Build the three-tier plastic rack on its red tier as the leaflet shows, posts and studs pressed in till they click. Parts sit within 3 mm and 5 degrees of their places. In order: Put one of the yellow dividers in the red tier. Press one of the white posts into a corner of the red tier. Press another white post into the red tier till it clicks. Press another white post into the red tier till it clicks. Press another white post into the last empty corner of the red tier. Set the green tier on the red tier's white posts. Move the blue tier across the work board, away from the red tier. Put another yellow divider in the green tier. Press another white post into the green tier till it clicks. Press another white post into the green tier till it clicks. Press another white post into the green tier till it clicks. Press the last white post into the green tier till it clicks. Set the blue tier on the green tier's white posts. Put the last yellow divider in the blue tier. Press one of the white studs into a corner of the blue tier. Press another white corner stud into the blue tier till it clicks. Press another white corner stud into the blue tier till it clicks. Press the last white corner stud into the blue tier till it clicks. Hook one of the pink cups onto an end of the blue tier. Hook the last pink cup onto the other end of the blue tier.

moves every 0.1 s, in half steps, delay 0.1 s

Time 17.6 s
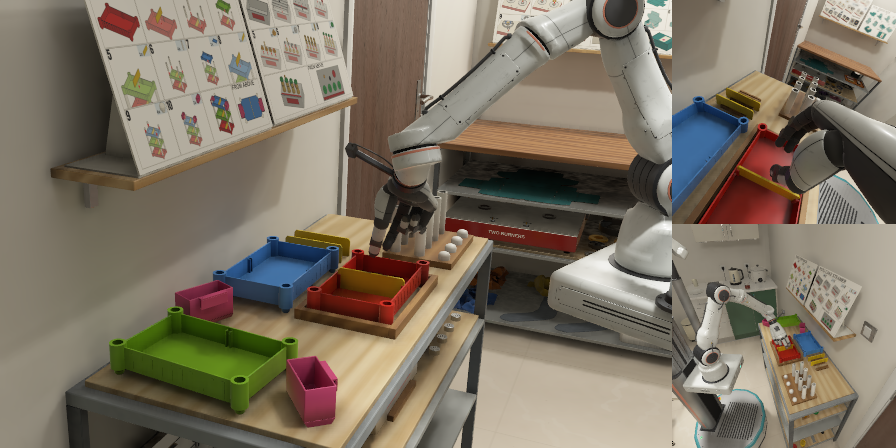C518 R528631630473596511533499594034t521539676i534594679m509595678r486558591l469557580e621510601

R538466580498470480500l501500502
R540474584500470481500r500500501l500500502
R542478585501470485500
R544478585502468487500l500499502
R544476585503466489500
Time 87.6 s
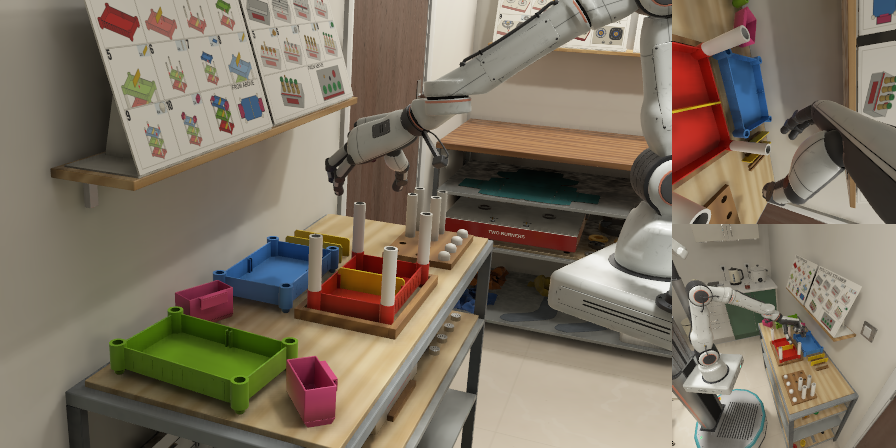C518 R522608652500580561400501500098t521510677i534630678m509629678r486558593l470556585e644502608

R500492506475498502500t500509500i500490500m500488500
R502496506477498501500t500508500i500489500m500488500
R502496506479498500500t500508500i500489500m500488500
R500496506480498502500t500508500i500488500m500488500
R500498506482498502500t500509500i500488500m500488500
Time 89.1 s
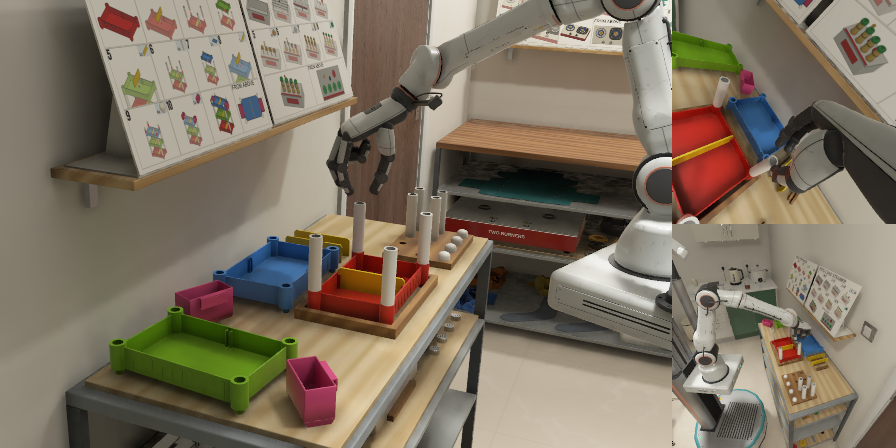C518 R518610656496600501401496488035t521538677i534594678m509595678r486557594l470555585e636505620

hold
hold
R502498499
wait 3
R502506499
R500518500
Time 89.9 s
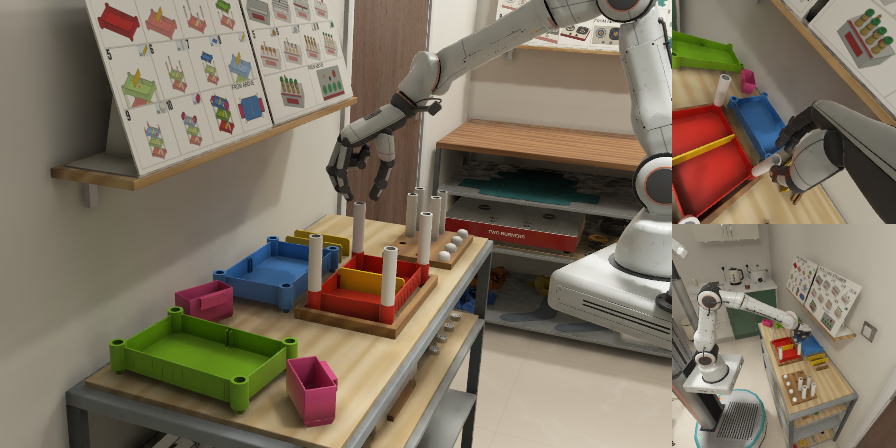C518 R518612656496600500401496488035t521538677i534594678m509595678r486557594l470555584e635506621

R500530500
R502532499498500501500
R504528499
R504518501500500500500
R504508501
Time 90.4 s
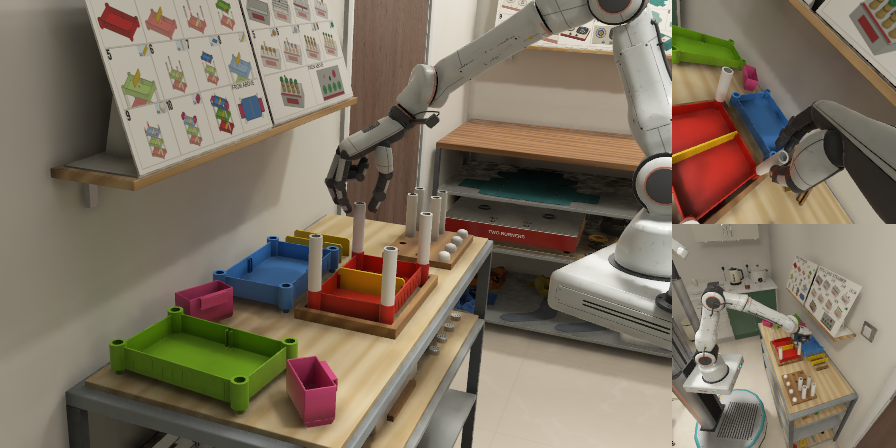C518 R517620655496600499401496488035t521538677i534594678m509595678r486557594l470555584e632507623

hold
hold
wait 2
Rt500506500i500493500m500495500
hold
Rt500506500i500493500m500495500
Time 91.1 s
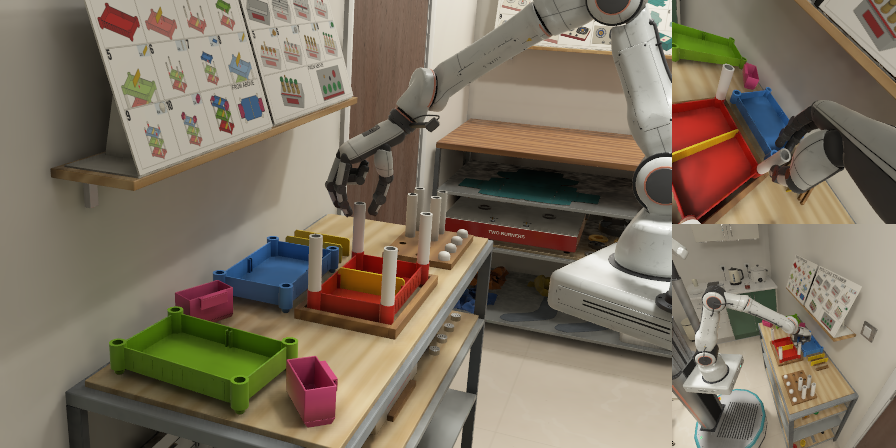C518 R517621656496600499401496488033t521539677i534593679m509594678r486557594l470555584e631507623

Rt500505500i500493500m500495500
Rt500505500i500493500m500495500
Rt500505500i500493500m500495500
R502498499t500507498i499495498m500497499
Rt502521493i498490496m499492496r500500496l500501497
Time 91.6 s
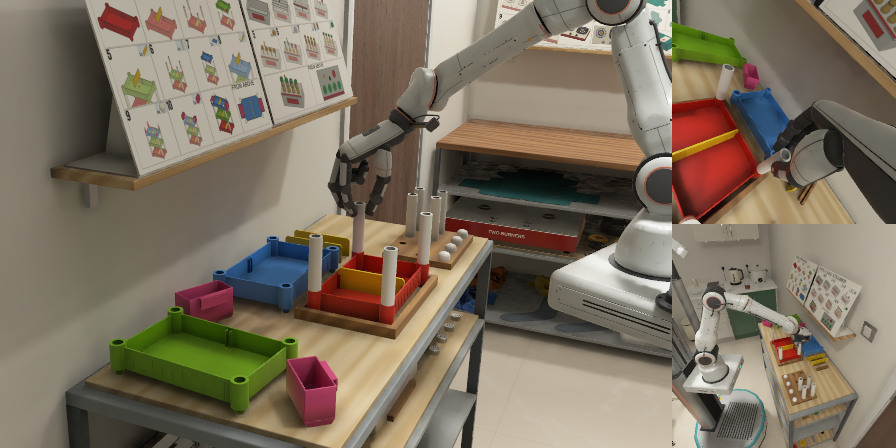C518 R517621656496600499401496488018t521545678i534583679m509586679r486557594l470555584e631507623

Rt504533487i497485493m499486493l500500496
Rt505536485i497483493m499484492r500500496l501500496
R503500501t504535486i496482493m499482492r500500496l501501496
R503506501r500500496
R502512499t504533487r500501496l501501497
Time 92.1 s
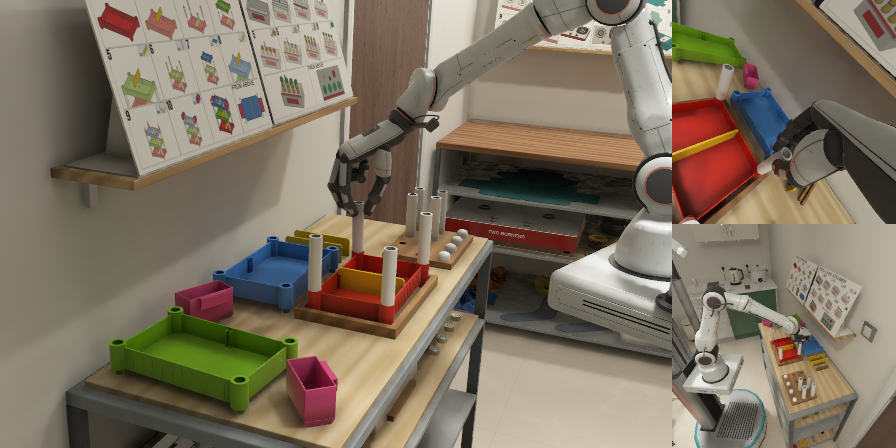C518 R517621656496600500401496488013t521550676i534581678m509586678r486557589l470556580e631507623

R504516499r500501496l500501497
R504520499
R504524499r499501496l500501497
R504524499
Rt504534486m500483492r500501497l500501497
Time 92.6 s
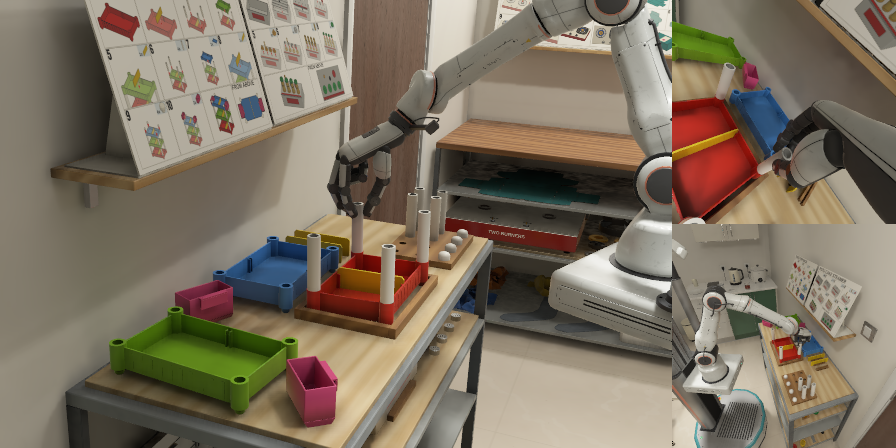C518 R517622656495600500401495489012t521550676i534581678m508586678r486558583l470558575e630508623

R506516498
R504502499r500502498
R504496499
hold
hold
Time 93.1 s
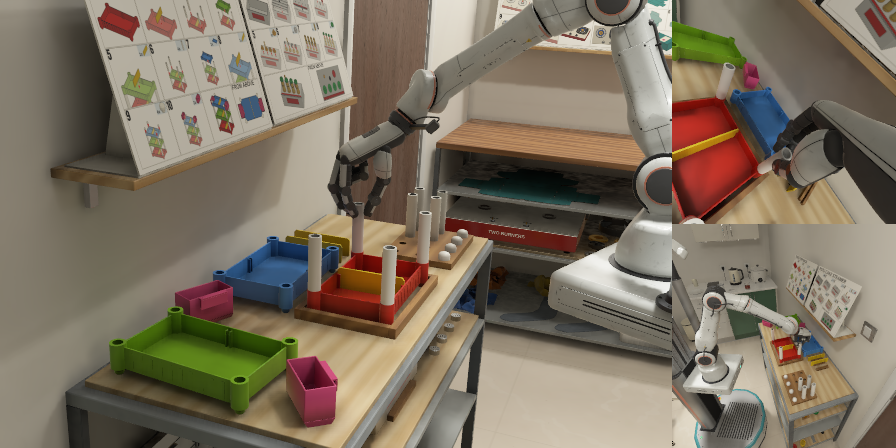C518 R517622655496600500401496488013t521549676i534581678m508586677r486560580l469559572e631507623

hold
R501496502t502518494i498491497m500491497
R501494502t500501500i500499500m500499500
Rt500499500i500501500m500501500
R502492499t500499500i500502500m500502500
R502486499t500499499i499502499m500502499
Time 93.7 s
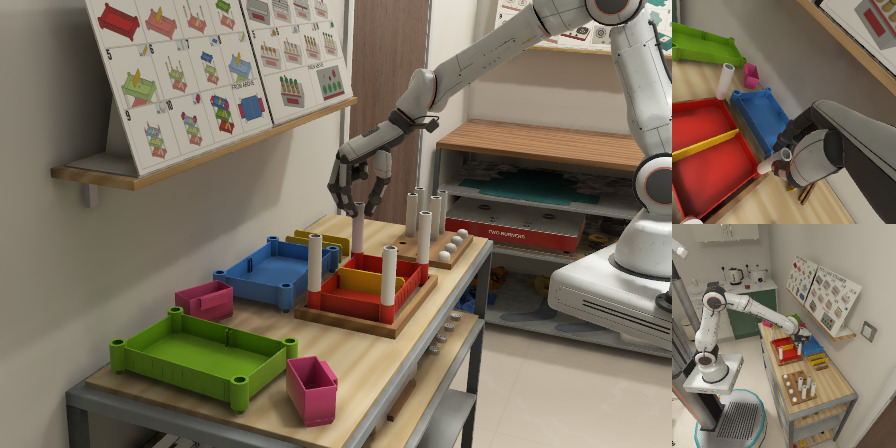C518 R517622656496600499401496488016t521547677i534582678m508587678r486560580l469559572e631507623

R504478501t500499499i500502499m500503499
R508462499t500493500i500511500m500508500r500500504l500498504
R513448496t500492500r500498505l500498505
R520450491t500494500m500503500r500496506l501498508
R522458491t500498500r500498507l501499506
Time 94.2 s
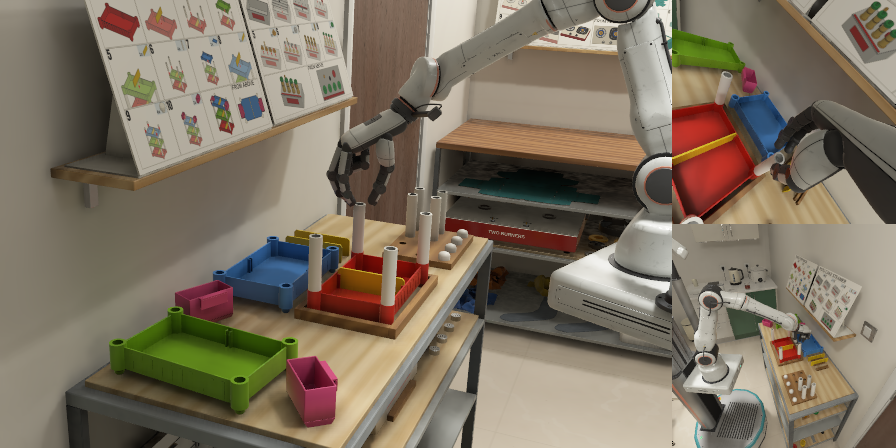C518 R518614655496600500401496489032t521540676i534592678m508595678r486560583l469557575e635506621

R519470494m500499500l500500504
R511480496r500500506l500500502
R506490498t500501500r500500503l500500502
Rr500500503l501500502
Rl501500502
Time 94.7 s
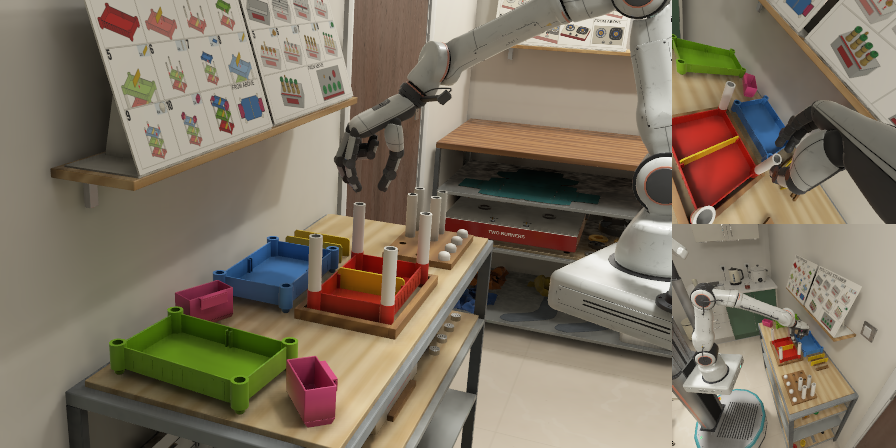C518 R522607653496600500401496489035t521538676i534594678m508595678r486557592l469556582e640504618

R503498501l501499501
Ri500501500l500499501
Rt500489502i500515500m501506501r500500502
Rt500463502i500546495m500523500r499504521l501499509
Rt500432490i499571482m499563489r495535555l499511543
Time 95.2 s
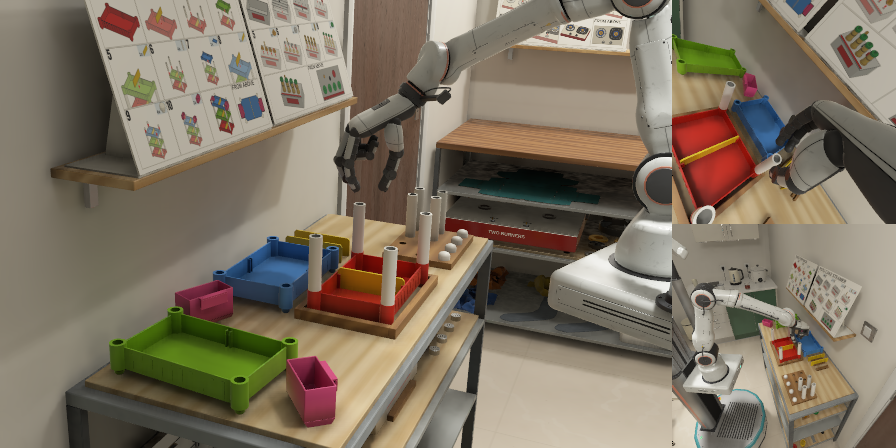C518 R522607654496600499401496488047t521532678i534603678m509598678r486557595l469555585e640504618

Rt499429477i497569471m497577474r494592559l492560563
Rt498448474i496543476m497556476r494617527l483613531
Rt499474480i497520485r500585497l483609487
Rt501490490m499512491r503536488l493564466
Rr503515491l501520480
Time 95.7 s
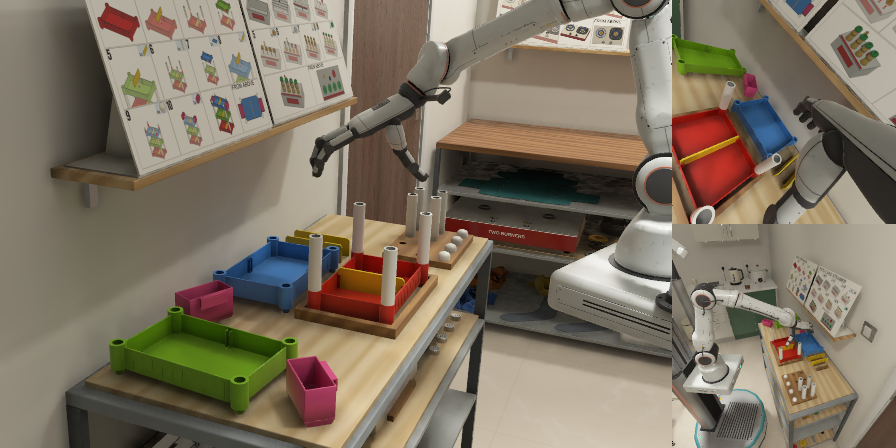C518 R522607654496600499401496488136t520449652i530683649m506678653r480675649l453669628e640504618

Rt501499498l503505493
R501498497t500502501i500497503m500497504r500502501l503498503
R496502487502496499500t500509505i500491509m500490510r500491510l503493509
R488506470503492501500t500511511i500488512m500488512r500488512l503490512
R475514443505488503500t500512512i500488512m500488512r500488512l503489512
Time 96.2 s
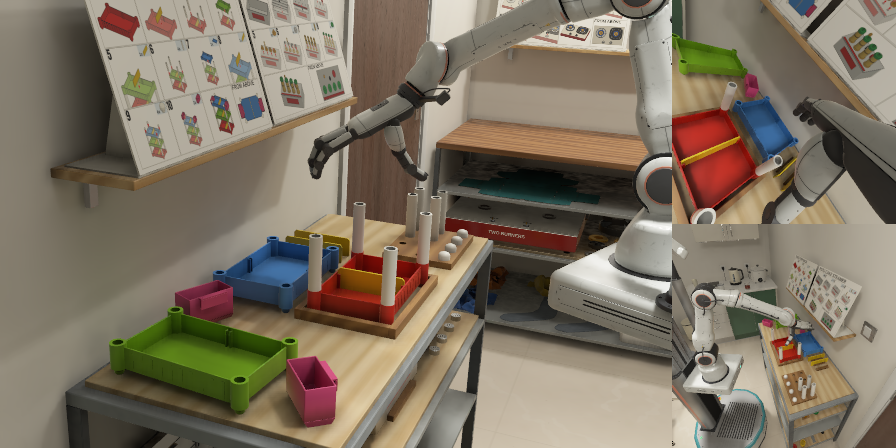C518 R521607652496600500401497486136t521453653i530679653m506679656r482679651l458674623e640504618

R467520423509484501500t500511509i500488511m500488511r500488510l502489511
R460522410509480501500t500511507i500490509m500494505r500495504l501495504
R459522406509480503500i500494504m500494504r500494504l500496504
R459524400510480505500i500497502
R462524397510480505500t500499500i500496501m500497501
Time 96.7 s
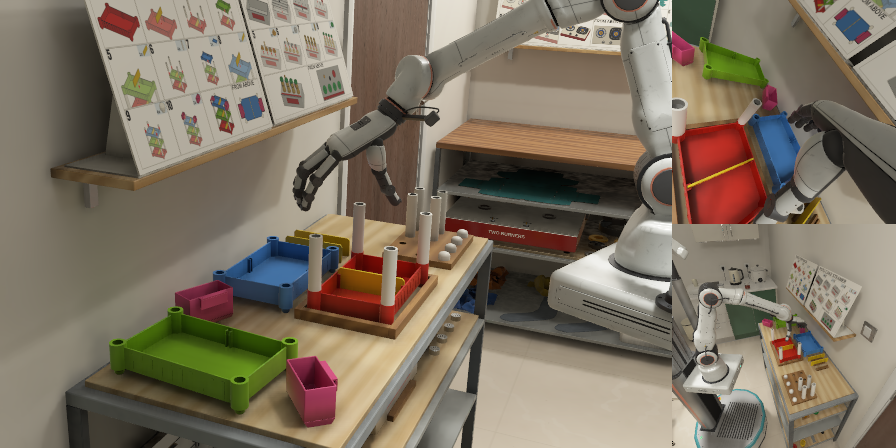C518 R510613630495600508405498470136t521469667i530663668m506665668r482666662l460662635e633505615

R467522399508482506500t500490494i500499501m500499501
R470520400508482506500t500497497
R473522397511482507500t500502500
R473524395511482507500t500505502
R467524397511480507500t500505503i500498500m500499500
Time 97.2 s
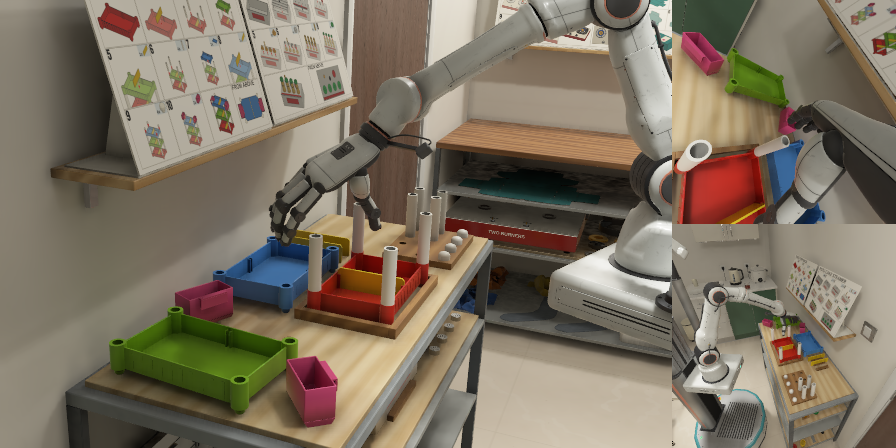C518 R500621602490598517411499454136t521468665i530662668m506663669r482664664l460660636e625508609

R458524402509480508500t500500501i500500499m500499500
R449524407507478508500t500501501i500501500m500500499
R445524413506478506500m500501500
R439526417504476507500m500501500
R436528418503474510500
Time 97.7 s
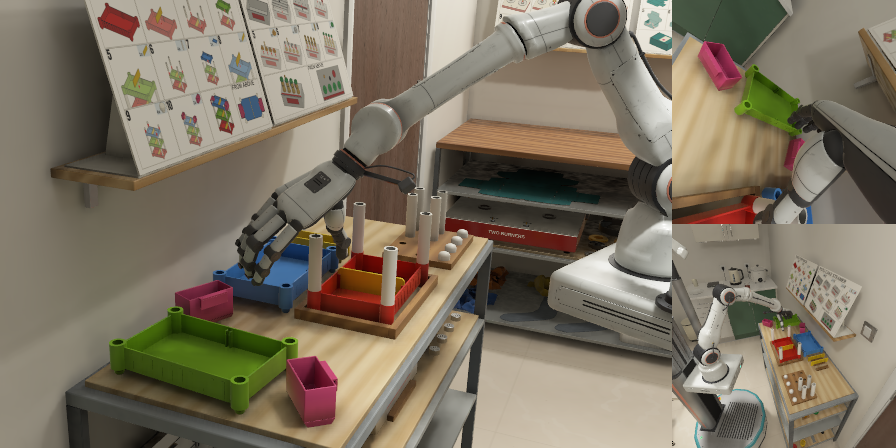C518 R485628577482595524422501437136t521470667i530663668m506663669r482664664l460660636e612516600

R436526424503476510500
R431526423502476508500
R431528423502474508500
R430528428501474510500
R433528429501476510500
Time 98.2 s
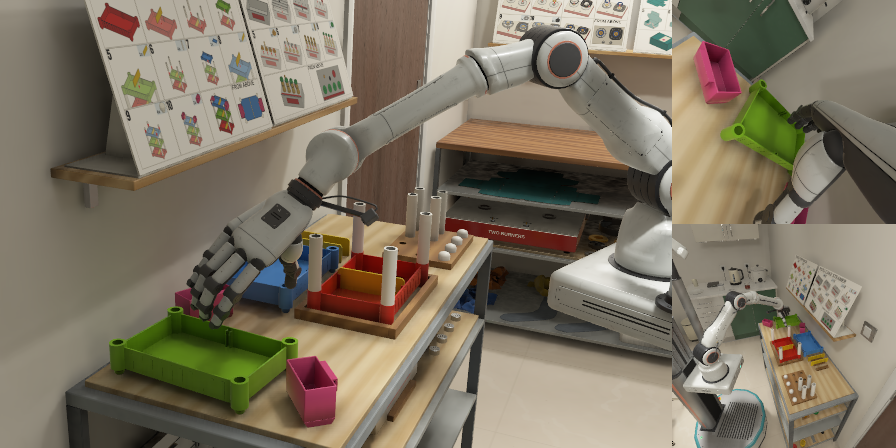C518 R466636556472593523439502420136t521470667i530663668m506664669r482664664l460660636e595532592

R438528438501478508500
R450526449500482506500
R464522466498488507500
R480518483
R492516496497498503500
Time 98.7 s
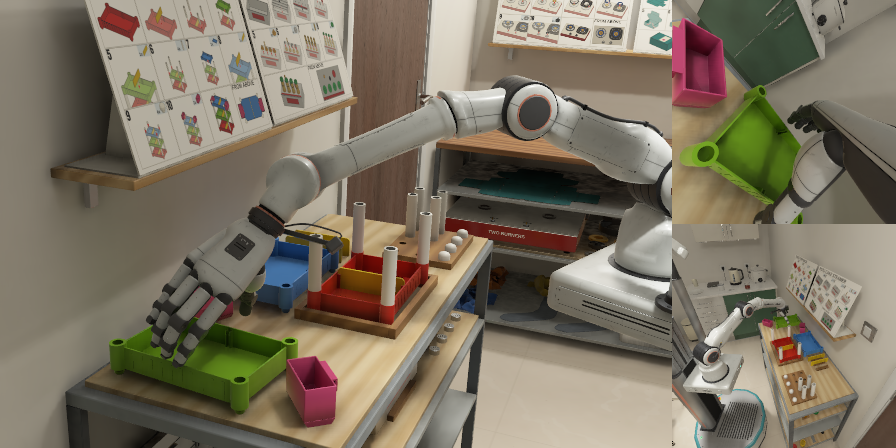C518 R451644542465591520453501412136t521470667i530663668m506664669r482664664l460660636e583554586

R499510503
hold
hold
hold
hold
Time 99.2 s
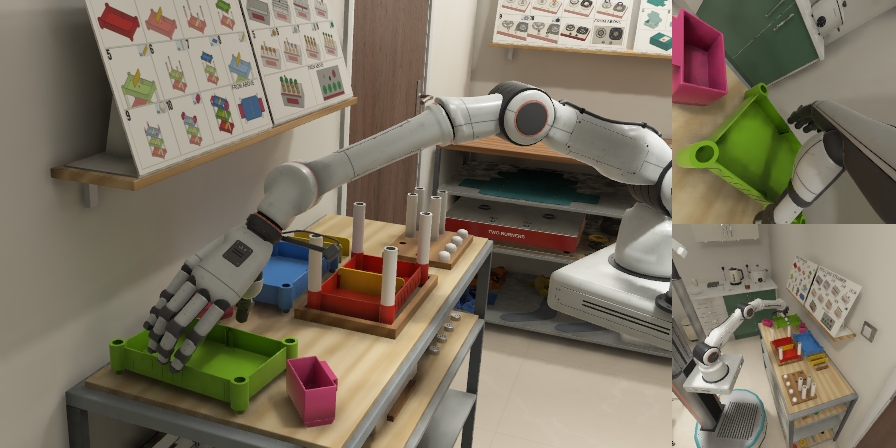C518 R451646542464591519453500412136t521470667i530663668m506664669r482664664l460660636e582556586

R504506499
R503516497499500503500
R503526497
R502530499
R502524499
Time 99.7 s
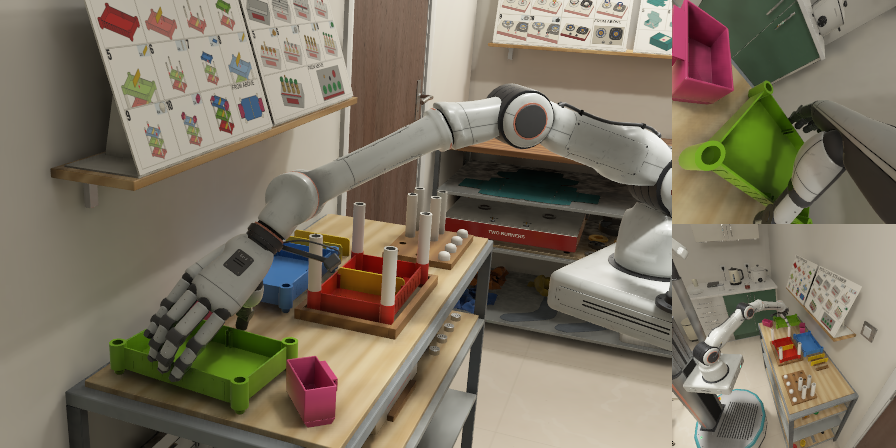C518 R451650542463591519453499412136t521470667i530663668m506664669r482664664l460660636e581557586

R502514499
R504506501
hold
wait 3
Rt500505503i500498501m500495504r500496503l500495504
hold
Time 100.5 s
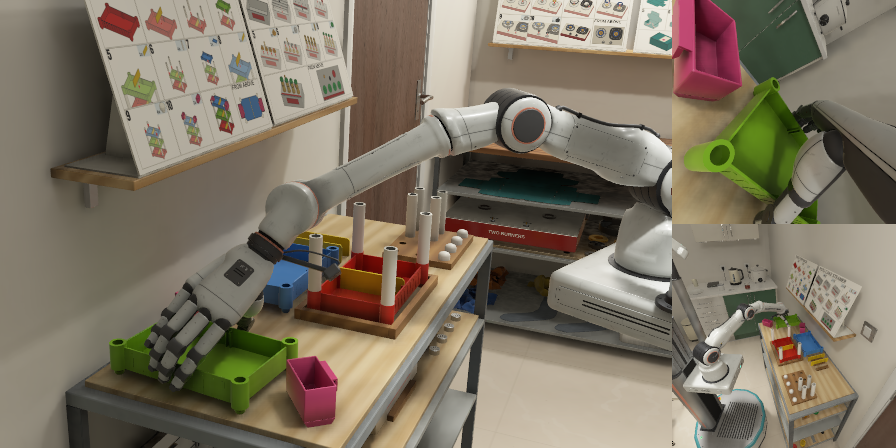C518 R451654541463591519453499412136t521470667i530663668m506664669r482664664l460660636e581559586

Rm500494504r500496503l500495504
Rm500494503r500496503l500495503
Rm500494503r500496503l500495503
Rt500501501m500495503r500495503l500496503
Rt500504503m500495503r500495503l500495503
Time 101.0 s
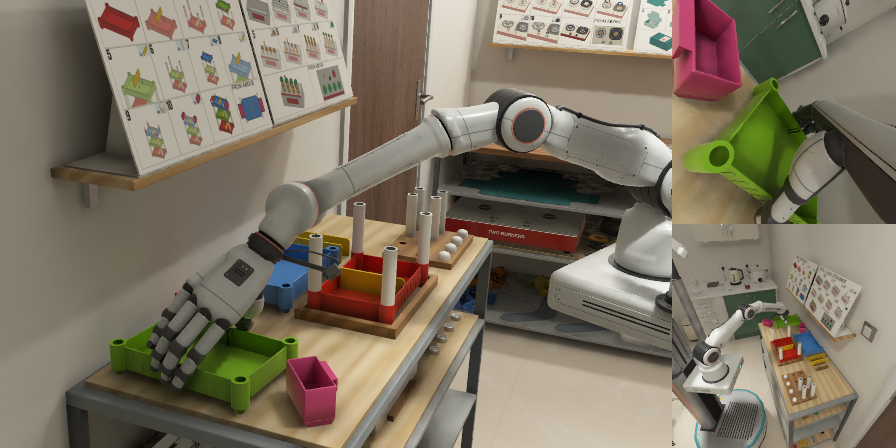C518 R451654541463591519453499412136t521475670i530662669m506655675r483657669l460652643e581559586

Rm500499500r500495503
Rt501507502i500496502m500498500r500498501l500499500
Rt501521504i500489504m500494500r500496501l500502499
Rt501534506i500482506m500489502r500495501
Rt500533506i500481506m500487502r500493502
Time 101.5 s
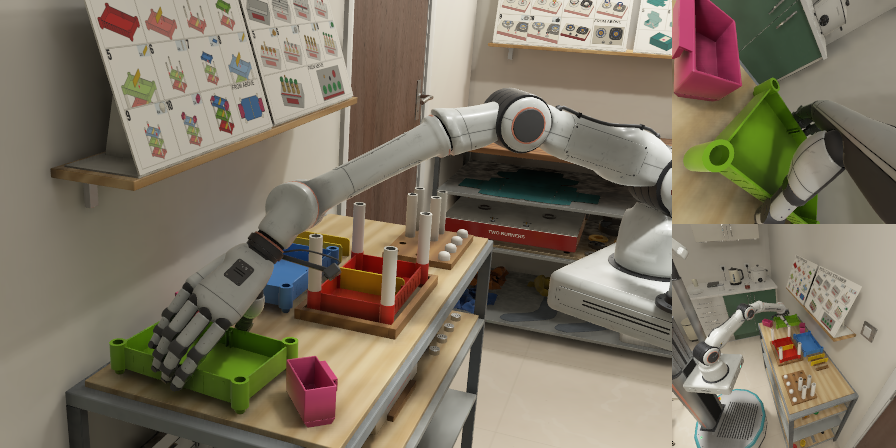C518 R451654541463591519453499412136t522479672i530660670m506653676r483653671l460648645e581559586

Ri500481506m500485502r500492502l500499501
Rt499529505i500482506
R502492499
R502476499
R503448497501502502500
